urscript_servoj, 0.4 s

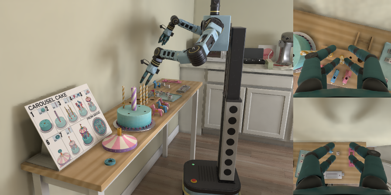R joints -21 70 37 123 -115 87 -57, 447 -453 1243, 48 -13 -87, -26 -97 0, 34, tips 19 -25 131, 19 25 131, -19 25 131, -19 -25 131. L joints 30 56 -51 115 -145 69 -40, 502 233 1050, 49 -2 -87, -4 -100 0, 27, tips 19 22 131, 19 -22 131, -19 -11 130, -19 12 130. Torso joints 914. Base. Camera 235 1983 1483, 14 -95 -29, -99 -14 0
servoj([-0.3663, 1.2252, 0.6537, 2.1414, -2.0155, 1.5246, -0.9960]) # right
rq_move(177) # right
set_thumb([0.019, -0.025, 0.131]) # right
set_index([0.019, 0.025, 0.131]) # right
set_middle([-0.019, 0.025, 0.131]) # right
set_ring([-0.019, -0.025, 0.131]) # right
servoj([0.5258, 0.9729, -0.8923, 2.0101, -2.5324, 1.2106, -0.6895]) # left
rq_move(192) # left
set_thumb([0.019, 0.022, 0.131]) # left
set_index([0.019, -0.022, 0.131]) # left
set_middle([-0.019, -0.011, 0.130]) # left
set_ring([-0.019, 0.012, 0.130]) # left
set_torso([0.914])
set_base([0.000, 0.000, 0.0000])

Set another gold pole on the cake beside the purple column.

servoj([-0.3666, 1.2244, 0.6542, 2.1417, -2.0158, 1.5249, -0.9965]) # right
rq_move(176) # right
servoj([0.5564, 0.9931, -0.8677, 2.0544, -2.4859, 1.2622, -0.6931]) # left
rq_move(191) # left
set_middle([-0.019, 0.003, 0.122]) # left
set_ring([-0.019, -0.004, 0.123]) # left
